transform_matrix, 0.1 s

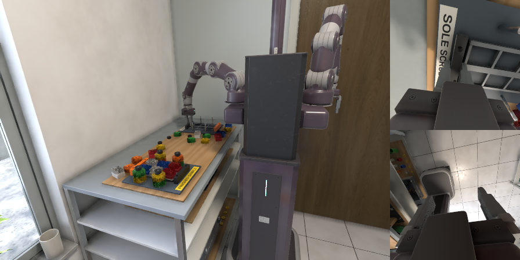R 307 -276 191, 0 0 -100, 0 -100 0, 94. L 343 609 44, 0 0 -100, 1 -100 0, 21. Base. Camera -1042 -30 494, 87 37 -31, 38 -92 -5
right matrix: 1.000 0.000 -0.002 0.307 0.000 -1.000 0.000 -0.276 -0.002 0.000 -1.000 0.191; gripper: 0.094
left matrix: 1.000 0.009 0.002 0.343 0.009 -1.000 -0.002 0.609 0.002 0.002 -1.000 0.044; gripper: 0.021
base: 0.000 0.000 0.000

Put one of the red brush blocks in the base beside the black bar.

right matrix: 1.000 0.000 -0.002 0.307 0.000 -1.000 -0.001 -0.276 -0.002 0.001 -1.000 0.191
left matrix: 1.000 0.010 0.000 0.343 0.010 -1.000 -0.001 0.609 0.000 0.001 -1.000 0.051
